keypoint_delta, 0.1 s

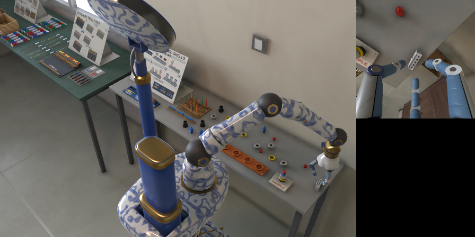R 601 1244 993, -1 100 0, 83 1 -56, 48, tips 0 -32 147, 28 16 146, -27 16 146. Base. Camera 2099, -3 66 75, 100 4 0

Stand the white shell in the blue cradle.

R500519496505500499498500504t500500500i500500500m500501501 B500500500
